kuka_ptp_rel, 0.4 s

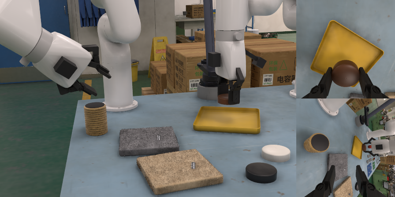R joints -66 17 41 120 18 93 140, 382 -376 166, -42 68 -60, 0 66 75, 48. L joints 74 3 -16 140 2 37 157, 282 -19 85, 0 0 -100, 98 18 0, 59. Camera 1258 -300 354, -96 5 -27, 7 100 -4

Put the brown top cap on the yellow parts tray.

R: PTP_REL {A1 0.09, A2 -0.22, A3 -0.11, A4 -0.54, A5 0.14, A6 0.69, A7 0.12}
L: GRIP(43.8)
